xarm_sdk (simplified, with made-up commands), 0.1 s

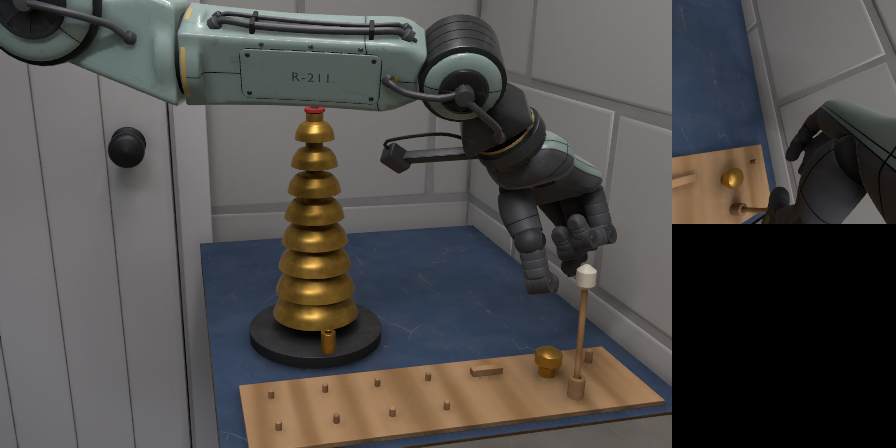R 814 -169 112, 22 -30 -93, 80 60 0, 21, tips 22 28 129, 22 84 131, 8 52 89, -13 48 80. Base. Camera 411 -748 400, 26 91 -32, 96 -27 0
arm.set_servo_cartesian([814.0, -169.5, 112.2, -179.7, 22.1, 127.0])
arm.set_gripper_position(158)
arm.move_thumb(21.8, 27.8, 129.2)
arm.move_index(22.4, 84.3, 130.6)
arm.move_middle(7.9, 52.3, 89.4)
arm.move_ring(-13.2, 48.4, 79.8)
base.move(0.0, 0.0, 0.0)

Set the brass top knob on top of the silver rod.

arm.set_servo_cartesian([814.1, -169.5, 86.6, -179.7, 22.0, 127.0])
arm.set_gripper_position(159)
arm.move_thumb(21.9, 27.8, 129.2)
arm.move_index(22.6, 84.6, 130.5)
arm.move_middle(7.9, 52.4, 89.1)
arm.move_ring(-13.2, 48.4, 79.2)
base.move(0.1, 0.0, 0.0)
